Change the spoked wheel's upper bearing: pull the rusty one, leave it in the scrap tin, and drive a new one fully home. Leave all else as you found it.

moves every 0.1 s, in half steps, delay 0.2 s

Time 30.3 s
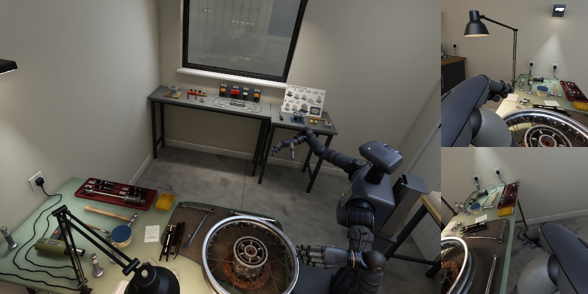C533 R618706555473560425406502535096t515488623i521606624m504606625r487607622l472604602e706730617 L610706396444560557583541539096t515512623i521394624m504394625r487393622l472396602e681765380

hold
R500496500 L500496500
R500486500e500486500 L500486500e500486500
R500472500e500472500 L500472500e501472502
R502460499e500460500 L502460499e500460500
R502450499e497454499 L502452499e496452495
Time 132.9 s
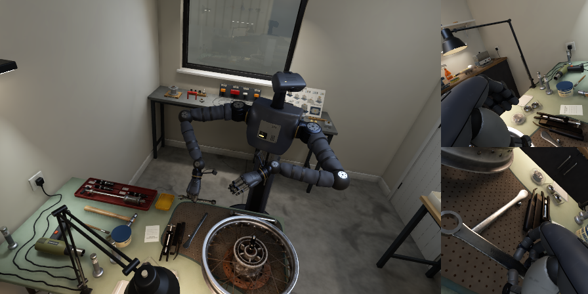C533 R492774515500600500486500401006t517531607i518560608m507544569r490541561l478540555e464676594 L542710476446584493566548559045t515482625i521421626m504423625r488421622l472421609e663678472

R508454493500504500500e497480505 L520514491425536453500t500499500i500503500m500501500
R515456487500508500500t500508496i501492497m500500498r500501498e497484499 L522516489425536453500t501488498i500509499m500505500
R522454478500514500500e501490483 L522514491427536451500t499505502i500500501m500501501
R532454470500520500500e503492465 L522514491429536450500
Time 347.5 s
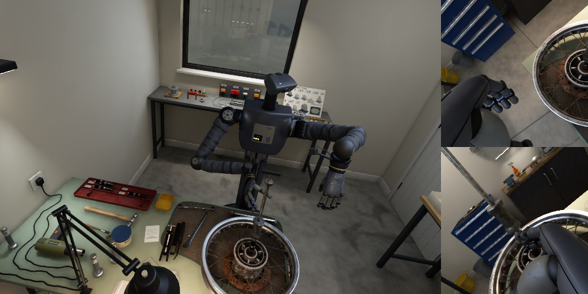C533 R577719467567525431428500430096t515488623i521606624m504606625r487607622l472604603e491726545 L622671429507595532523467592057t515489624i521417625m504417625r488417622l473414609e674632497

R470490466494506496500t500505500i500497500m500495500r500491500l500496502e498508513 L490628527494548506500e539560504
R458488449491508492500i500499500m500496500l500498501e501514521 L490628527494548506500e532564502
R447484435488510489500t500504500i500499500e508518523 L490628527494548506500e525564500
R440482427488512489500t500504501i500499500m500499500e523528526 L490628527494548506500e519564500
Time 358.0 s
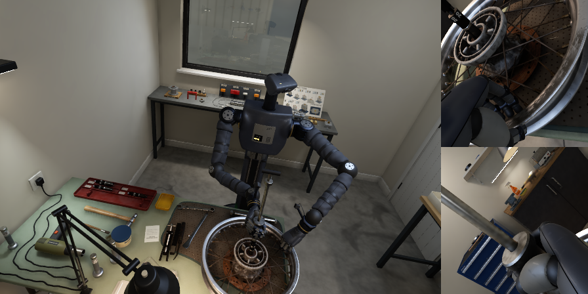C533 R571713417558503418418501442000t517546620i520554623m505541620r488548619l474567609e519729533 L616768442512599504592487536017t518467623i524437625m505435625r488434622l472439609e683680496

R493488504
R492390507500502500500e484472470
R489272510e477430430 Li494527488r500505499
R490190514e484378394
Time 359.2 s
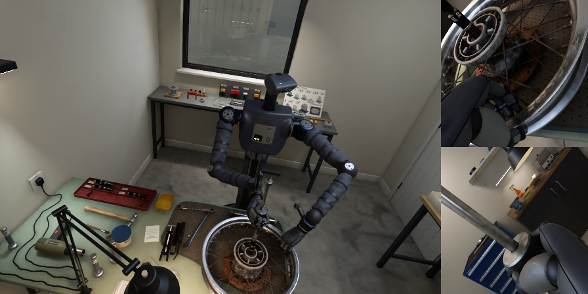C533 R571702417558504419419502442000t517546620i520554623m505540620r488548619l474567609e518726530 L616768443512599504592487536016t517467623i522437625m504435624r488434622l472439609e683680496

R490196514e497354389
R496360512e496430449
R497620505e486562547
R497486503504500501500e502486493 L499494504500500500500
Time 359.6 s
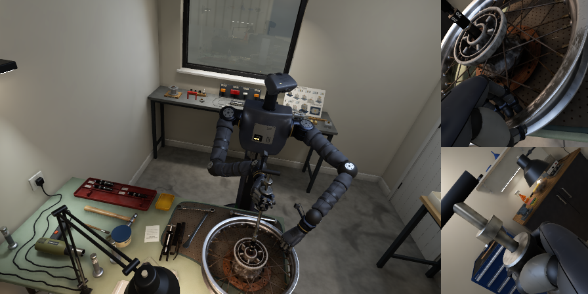C533 R570661417558503418418503442000t517546620i519555623m505540620r488548619l474567609e517708515 L616768443512599504592487536016t517467623i522437625m504435624r488434622l472439609e683680496

Rl499497499e506444462
hold
hold
hold
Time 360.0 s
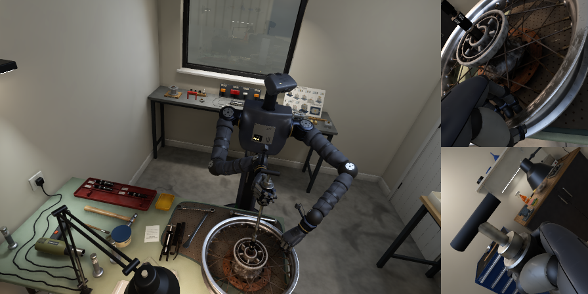C533 R570662416557503418418505443000t517547619i519555623m505539619r488548619l474567609e518708515 L615768442509600503593490536015t517467623i522438625m504436624r488436621l472439609e684681497

hold
R498504507 L499496503
R498520507 Lt503463481m500516492r501503500
R496546508e490522516
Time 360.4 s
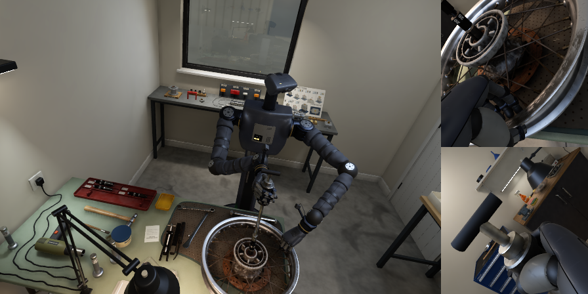C533 R570661417558503418418505442000t517547619i519555623m505539619r488548619l474566609e518708515 L615768443509600503593490536015t517467623i522438625m504436624r488436621l472439609e684681497

R496568508502500506500e487532525
R496592508e489542535 Lr500504499
R495608510502500506500e489548542
R493614511e492548545
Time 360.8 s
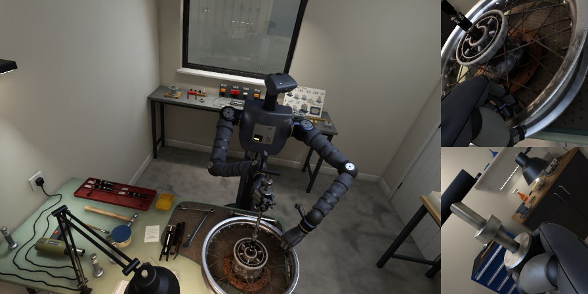C533 R571672417558504419418504442000t517547619i519555623m505539619r488548619l474566609e517714519 L615768443509600503593490536015t516467623i521438625m504436624r489436622l472439609e684681497

R494612513502500506500e495544544
R494598513e496534539
R494580515501500508500e497526530
R494552515e497516522
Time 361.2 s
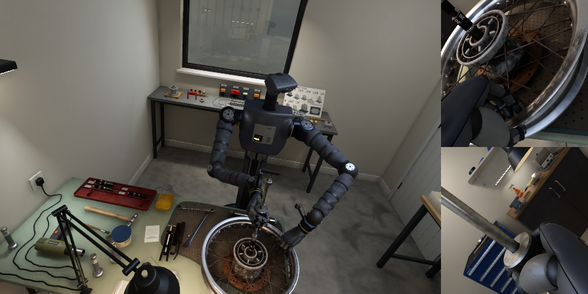C533 R571698417558504419419503442000t517547619i519555623m505539619r488548619l474566609e517725529 L615768442509600503593491536015t516467623i521438625m504436624r488436621l472439609e684681497

R492530515e494510515
R492508513e492504507
Re491500503
R492498513
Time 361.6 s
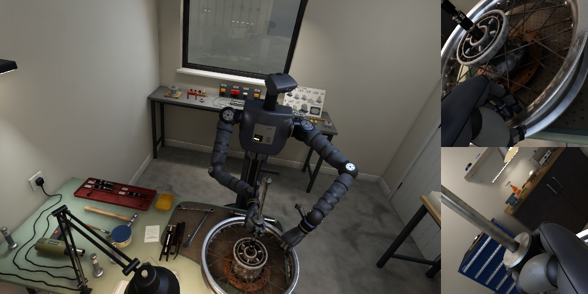C533 R571712417558504419419502442000t518547619i519555623m505539619r488548619l474565609e518729534 L615768442509600503593491536015t516467623i521438625m504436624r488436621l472439609e684681497

hold
R492480515
R487388517499502504500e473470469
R484276520e466430429
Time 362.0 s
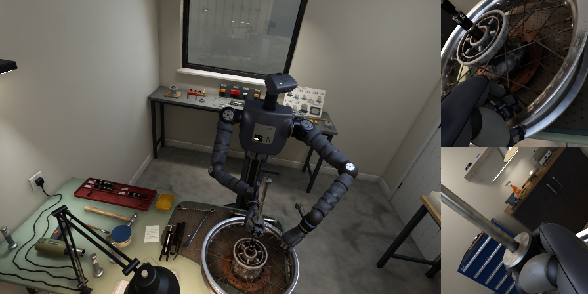C533 R571712417558505419419502442000t518547620i519555623m505539619r488548619l474565609e518729534 L615768442509600503593491536015t516467623i521438625m504436624r488436621l472439609e684681497

R485202524499500504500e480382395
R491204524e498356393
R497410518e492456471
R499646511e483582564
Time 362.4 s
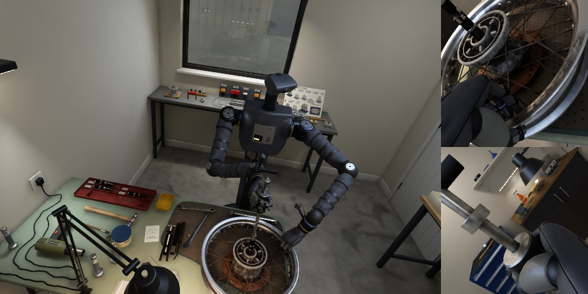C533 R568665419558503418418503442000t518547619i519555623m505539619r488548619l473565609e515715521 L615768442509600503593491536015t516467622i521438625m504436624r488436621l472439609e684681497

R497480505509502501500e502480487 L500494506498500501500
L497494505
R504560511503498503500e494530525
R501640508506500504500e490570552
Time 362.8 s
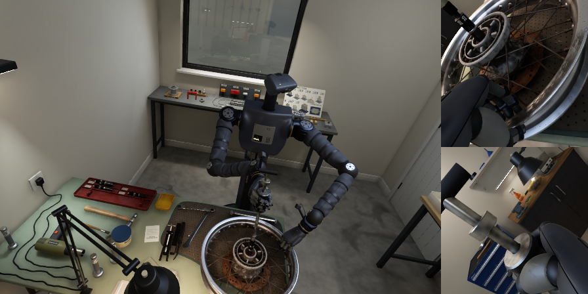C533 R568660417557501418418506443000t517547619i519555623m505539619r488548619l473566609e516713519 L615768442506600502593494536013t515466622i521439624m504436624r488436621l472439609e685681498

Lt503465483m501517492r500504499
hold
hold
R496500508
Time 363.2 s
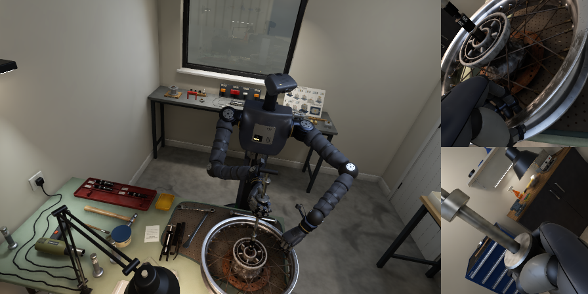C533 R569680417557505418418507443000t517547619i519555624m505539619r488549619l474566609e516717522 L615768442506600501593494536014t515466622i521439625m504436624r488436621l472439609e685681498

R494518508501500504500
R497542511
R497562511499500504500e492526528
R497584511497498505500e490532535
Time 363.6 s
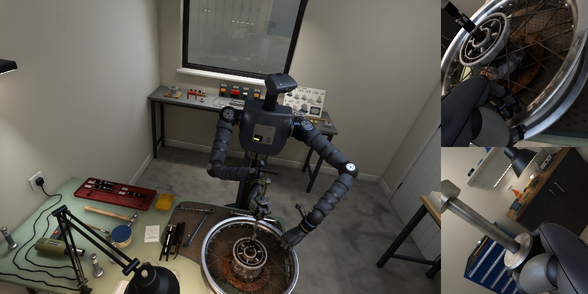C533 R569684417557505418418506443000t518547619i519555624m505539619r488548619l474566609e516719523 L615768442506600501593494536014t515466622i521439625m504436624r488436621l472439609e685682498

R496596514497500505500e497538541
R496590514497500505500e502534537
R497572516496500508500e502526531
R497548516498500507500e499516522
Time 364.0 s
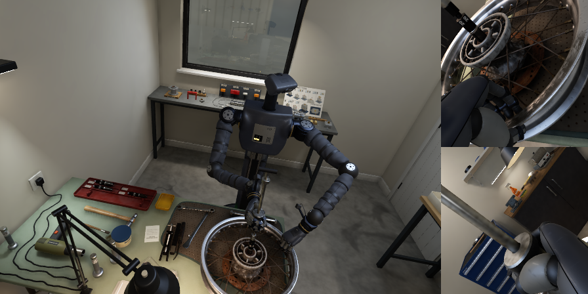C533 R569705418558504418418504442000t518547619i519555624m505539619r488548619l473566609e516726531 L615768442506600501593494536014t515466622i521439624m504436624r488436621l472439609e685681498

R494526515
R494524515t503532479i500477489
hold
R493522511501502502500
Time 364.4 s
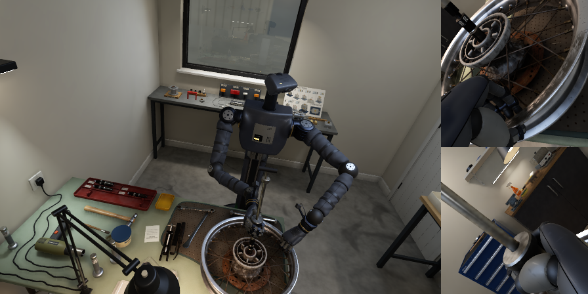C533 R570712418558504419419501442000t519548619i520556624m505539619r488548619l474565609e517729535 L615768443506600501593494535014t515466622i521439625m504436624r488436621l472439609e685681498

hold
hold
L494490508504498492500t503472488i499520491m501513494r500503500
L490486514504496492500t501490497i499507498m500504498r500501500
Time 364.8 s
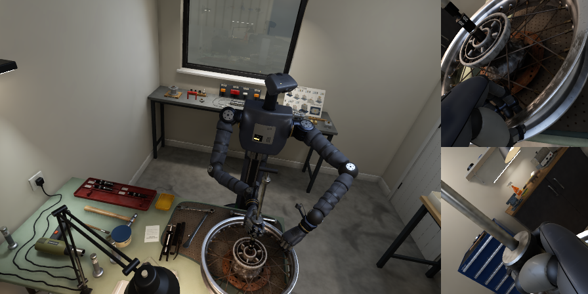C533 R570713418559504419419500441000t519548619i521556624m505539619r488547619l474565609e517729534 L615768442506600501593494536014t515466622i521439625m504436624r488436621l472439609e685682498

L489488512t500501500i500499500m500499500r500499500l500499500
Lt499501500i499498500m500497500r500497500l500497500
Lt499502500i500497500m500495501r500495500l500496500
Lt500502499i500496500m500494500r500495500l500495500
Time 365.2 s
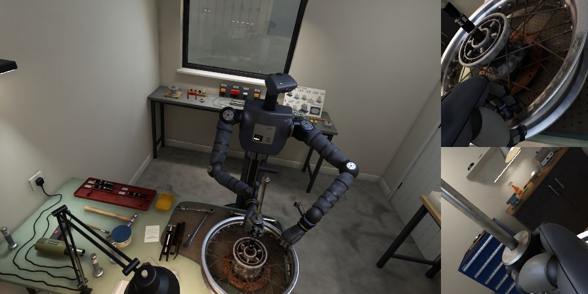C533 R570713418559505420419500441000t519548619i521556624m505539619r488547619l474565609e517729534 L615767444507600502592492537017t516469623i521438625m504437623r488436622l472438609e686680498

L490494501t500511500i500487501m500488501r500488500l500486501
R485518513 Lt500513501m500491501l500486500
Lt500513501i500490500m500493501l500489500
Lt500506501r499497500
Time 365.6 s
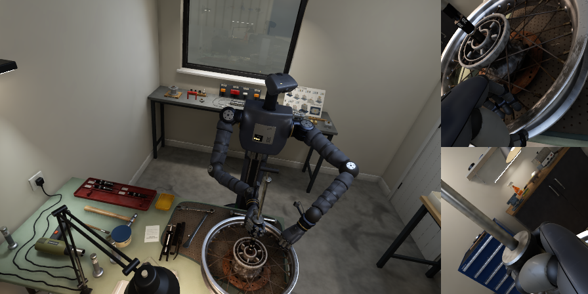C533 R571713418559505419419500441000t519548619i521556624m505539619r488547619l474565609e517729534 L614766444508600503592491537035t515478623i522429625m504427624r488427622l472428610e685679497

R484516509 L499500503500500500500t500501500
R484446509502504499500e485488488 Lt500498500
R486346509504504501500e477452449
R488234508e482402407
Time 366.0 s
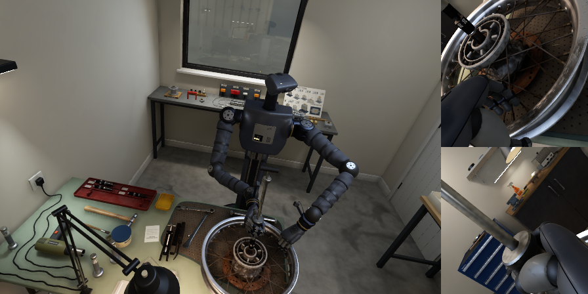C533 R570713418558506419419500441000t519548619i521556624m505539619r488548619l474565609e517729535 L614766444508600503592491537049t515486624i522422625m504423625r487422622l472420610e684679497

R492186515e500358384 Lt500499500
R496334518e499422441 L501494508
R497600511e489552542
R492744503e490614596
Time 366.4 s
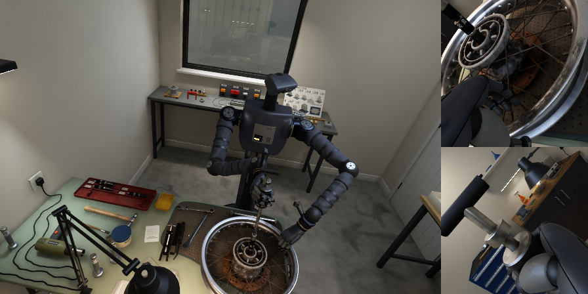C533 R569661418557505418418502443000t518548619i520556624m505539619r488548619l474566609e516711517 L614766444508600503592491537047t515485624i522422625m504422625r487422622l472420610e685679497

R491754505e503600598
R494618513501500504500
R495432516e487480481
R492276513e482420422
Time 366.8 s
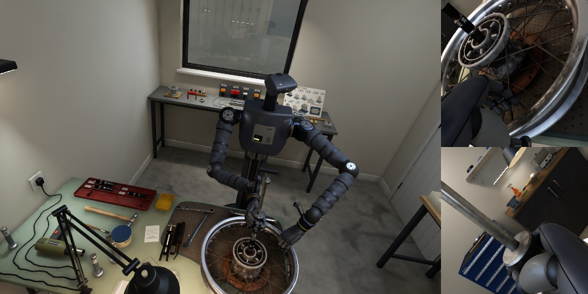C533 R570709417558506419419502442000t518548619i520556624m505539619r488548619l474565609e516726531 L614767443509600503592491537047t515484624i522422625m504422625r487422622l472420610e685679497

R490200516e494368388 L496494508
R493292517e499400422
R496544512e487522519
R493732504e486610591
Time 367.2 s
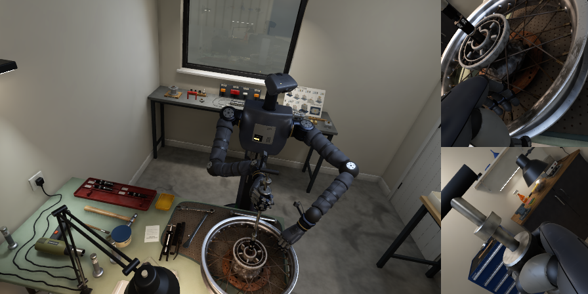C533 R569663418558505419418501442000t518548619i520556624m505539619r488548619l474566609e516713519 L614766444508600503592491537047t515484624i522422625m504422625r487422622l472420610e685679497

R493762504501500502500e500608601
R495654510e506558561
R497470516e492492494 L500496506
R492302515e482432432
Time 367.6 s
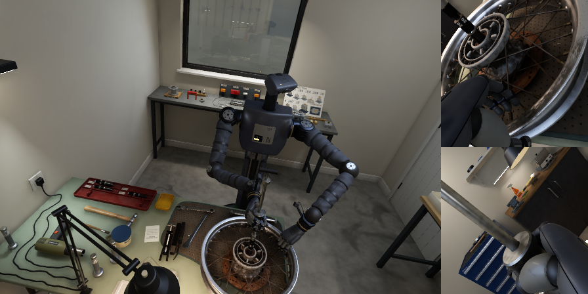C533 R570707417558506419419502442000t518548619i520556624m505539619r488548619l474565609e516726530 L613767444508600503592491537047t515484624i522422625m504422625r487422622l472420610e685679497

R490206516e489378392
R493256517e499382408 L496496506
R494490515e491496499
R494710506e487602582
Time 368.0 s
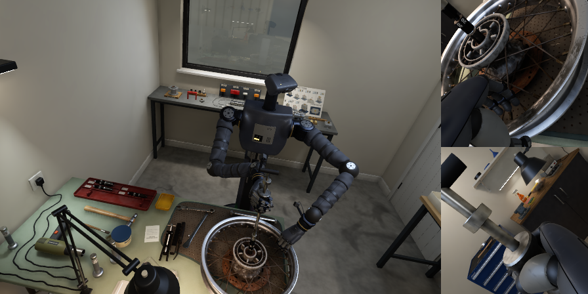C533 R569674418558505418418502442000t518548619i520556624m505539619r488548619l474566609e516715520 L614767444508600503592491537047t515484624i522422625m504422625r487422622l472420610e685680497

R495764504e498612602 L499498503
R495686510e505568572
R494508515e494504508
R494332515e484444444
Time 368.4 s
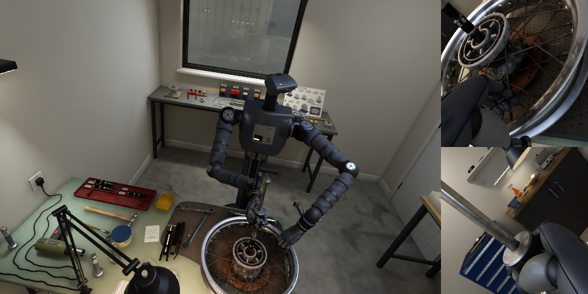C533 R570705417558506419419502442000t518548619i520556624m505539619r488548619l474566609e516725530 L614767444509600503592491537047t515484624i522422625m504422625r487422622l472420610e685680497

R490218516e487386397
R493224517e499368395
R494436515e492470477
R494680508e486590572 L497496503
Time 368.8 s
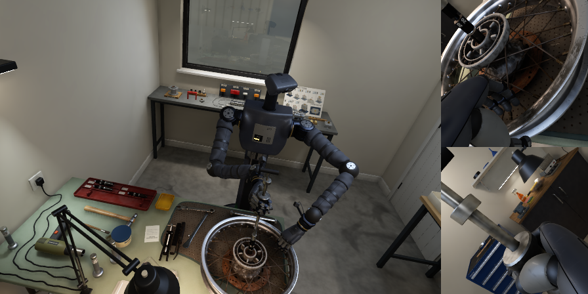C533 R569669418558505418418502442000t518548619i520556624m505539619r488548619l474566609e515716522 L614767444508600503592491537047t515484624i522422625m504422625r487422622l472420610e685679497

R494760506e494614601 L497496503
R495714510e506580582
R496544514e499516522 L500496506
R494364515e483454455
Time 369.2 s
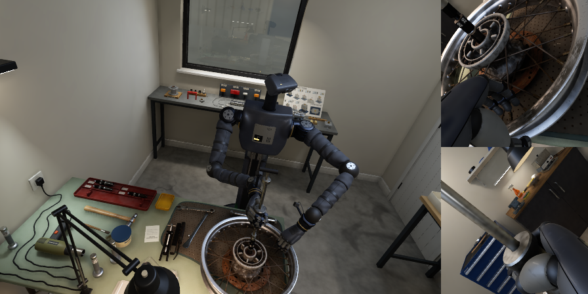C533 R570702418558506419419502442000t518548619i520556624m505539619r488548619l474565609e515724529 L614767444508600503592491537047t515484624i522422625m504422625r487422622l472420610e685680497

R490232514e484396402 L498494507
R490202516e498360387
R494384515e496444457
R496642512e488572559
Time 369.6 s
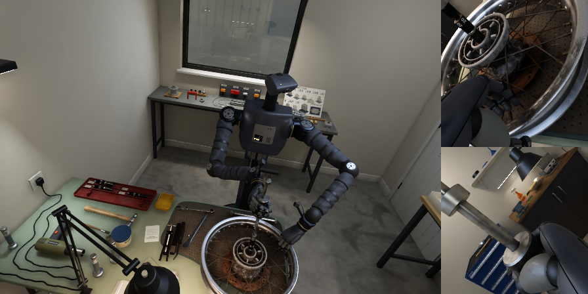C533 R570681418558506418418502442000t518548619i520556624m505539619r488548619l474566609e515718523 L614767444508600503592491537047t515484624i522422625m504422625r487422622l472420610e685680497

R496752508e493614599 L499496504
R494736508e505590591
R494582513e499530534
R494396515e485466467
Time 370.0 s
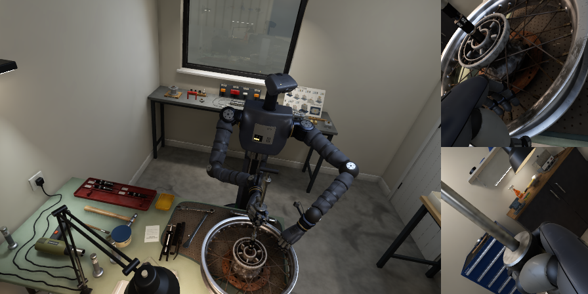C533 R570700418558506419419502442000t518548619i520556624m505539619r488548619l474565609e515723528 L614767444508600503592491537047t515484624i522422625m504422625r487422622l472420610e685679497

R492250513e482406409
R492192515e497360383
R495334516e499422439 L496496506
R496596512e486548540
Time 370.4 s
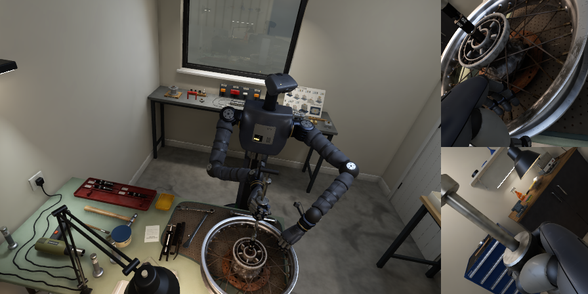C533 R569676418558505418418502442000t518548619i520556624m505539619r488548619l474566609e515719524 L614767444508600503592491537047t515484624i522422625m504422625r487422622l472420610e685679497

R491748505e488614597
R494766506e506604601 L499496503
R496684512e512560568 L499496504
R497578516
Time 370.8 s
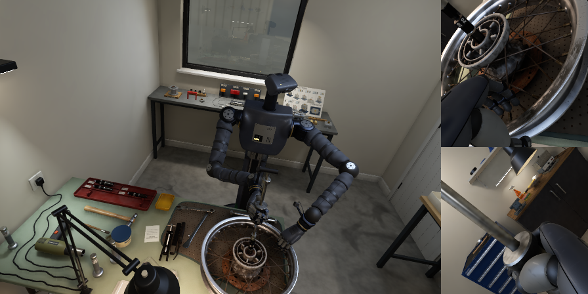C533 R570699418558506419419502442000t518548619i520556624m505539619r488548619l474565609e515722527 L613767444508600503592491537047t515484624i522422625m504422625r487422622l472420610e685680497

R492522515 L498496507
hold
R488520508
hold
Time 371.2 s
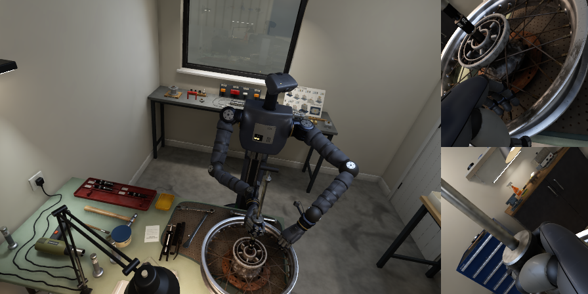C533 R570713419559506419419499441000t519549619i521556624m505539619r488548619l475566609e517729535 L614766445508600503592491537047t515484624i522422625m504422625r487422622l472420610e685679497

hold
hold
R484414516499504496500e482484485
R482304521497504497500e474450447
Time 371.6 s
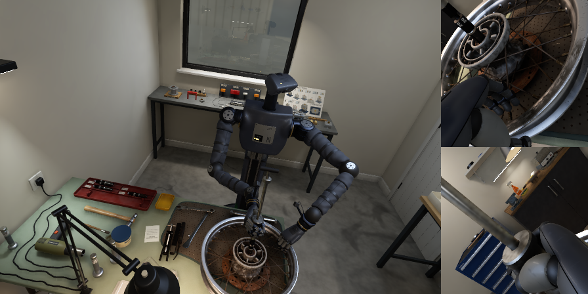C533 R571713418559507419419500441000t519549619i521556624m505539619r488548619l475566608e517729534 L614767444508600503592491537047t515484624i522422625m504422625r487422622l472420610e685680497

R487202517491502499500e484398402
R494206521e502368392
R498404520e498458469
R499658511e489580569 L502496506
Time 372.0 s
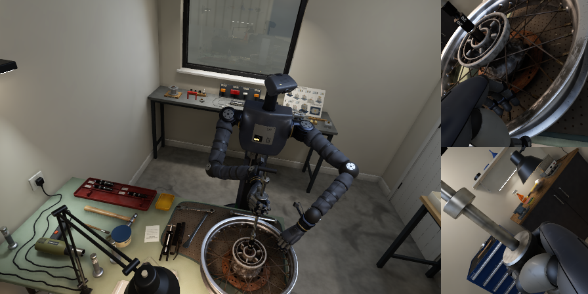C533 R568671419557503418418501443000t518549619i520556624m505539619r488548619l474566609e514718523 L613767444508600503592491537047t515484624i522422625m504422625r487422622l472420610e685680497

R494742506e493608599
R490706508501500502500e502580583
R493632511e507546553
R496568514501500504500e503522528
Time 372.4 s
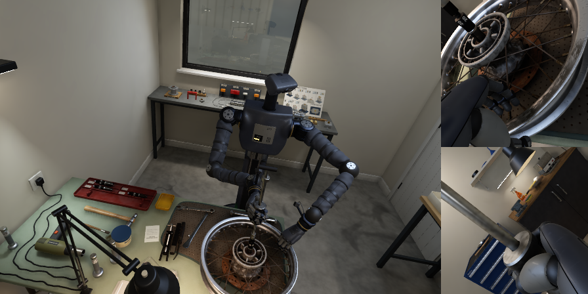C533 R569699419558503419419501442000t518549619i520556624m505539619r488548619l474566609e515724529 L614767444508600503592491537047t515484624i522422625m504422625r487422622l472420610e685679497

R494446513e487486487 L498494507
R489332510e477446442
R488232508501502502500e481400399
R492194513e498360379
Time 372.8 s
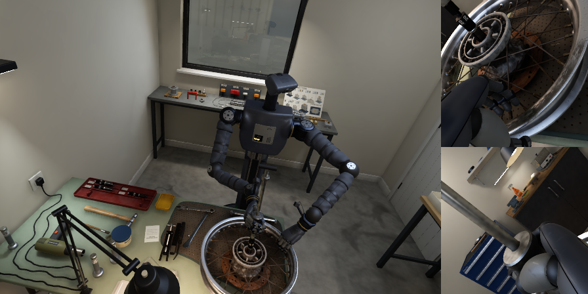C533 R570703420558503419419501442000t518549619i520556624m505539619r488548619l474565609e516730535 L614766444508600503592491537047t515484624i522422625m504422625r487422622l472420610e685679497

R497358518e497434446
R499616515e488560552
R496734508499500504500e490608598
R492718509e502586588 L497498503
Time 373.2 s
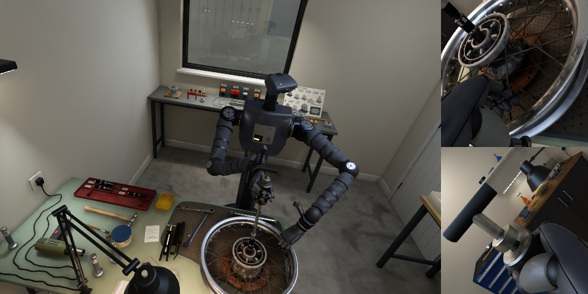C533 R569668420558503418418501442000t517549619i520556624m505539619r488548619l474566608e515711518 L614766444508600503592491537047t515484624i522422625m504422625r487422622l472420610e685679497

R493646511e506550557 L497498503
R494584513e504526532
R494472513e490494495
R489356512e477454451
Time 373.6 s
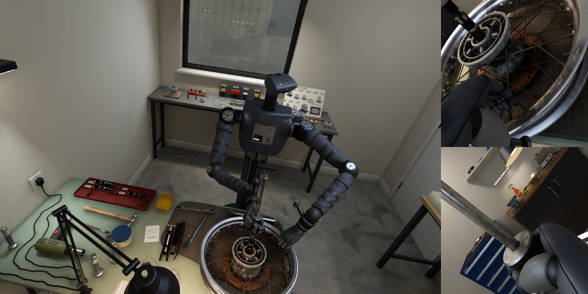C533 R569709419558503419419501442000t518549619i520556624m505539619r488548619l474565609e516730535 L614767444509600503592491537047t515484624i522422625m504422625r487422622l472420610e685679497

R488248508e479410406 L495496504
R490190509e495362377
R497312516e499410427
R499566517e489536531
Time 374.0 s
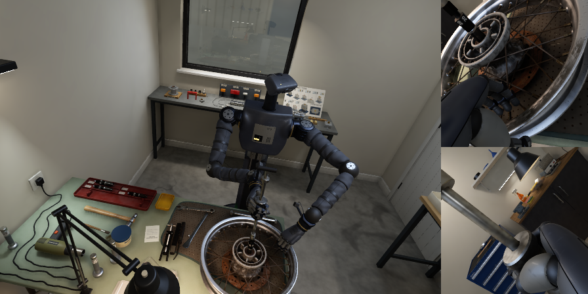C533 R568677419558503418418501442000t518549619i520556624m505539619r488548619l474565609e515722526 L613767444508600503592491537047t515484624i522422625m504422625r487422622l472420610e685679497

R497728509e489608594 L500498506
R492732507e499594593
R492660509e506556563
R493594511e506530536
